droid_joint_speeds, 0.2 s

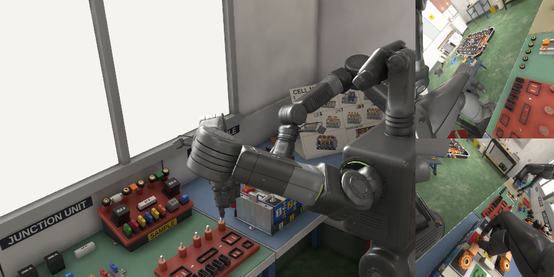R joints 113 26 -109 112 124 -42 -34, 338 32 988, 0 -1 -100, -23 97 -1, 1, tips 15 35 124, 16 59 125, 6 44 74, -10 40 66, -21 39 59. L joints 138 49 -133 110 123 -112 -167, 327 331 1055, 0 0 -100, 83 -56 0, 20, tips 15 -22 124, 15 -71 126, 7 -43 74, -10 -40 66, -22 -39 59. Torso joints 284. Base. Camera -412 1020 1724, 68 -61 -41, -69 -72 -8

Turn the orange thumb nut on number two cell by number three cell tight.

[0.71, -0.14, -0.66, 0.40, -0.50, 0.85, 1.52, 0.99, 0.000, 0.000, 0.000, 0.001, -0.005, 0.004, 0.000, 0.000, 0.000, 0.000, 0.000, 0.000, 0.000, 0.000, 0.000, 0.01, 0.00, 0.00, 0.00, 0.01, -0.01, 0.00, 0.79, 0.000, 0.000, 0.000, 0.000, 0.000, 0.000, 0.000, 0.000, 0.000, 0.000, 0.000, 0.000, 0.000, 0.000, 0.000, -0.004, 0.000, 0.000, 0.00]
